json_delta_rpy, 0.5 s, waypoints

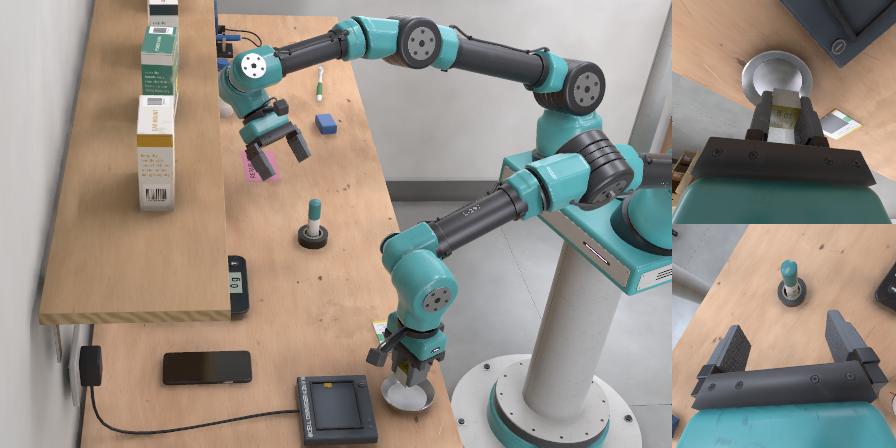R 780 -191 133, -25 69 -68, 94 33 0, 94. L 813 356 56, 0 -1 -100, 12 -99 1, 29. Camera 1564 1270 1200, -43 -68 -59, -87 48 8

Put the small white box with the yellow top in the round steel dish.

{"right": {"position": {"x": -0.1, "y": -0.3, "z": 0.0}, "rotation": {"roll": 0.1, "pitch": 0.1, "yaw": 0.1}}, "left": {"position": {"x": 5.6, "y": 12.7, "z": 0.0}, "rotation": {"roll": 0.3, "pitch": -0.1, "yaw": 0.0}, "grip": 0.17}}
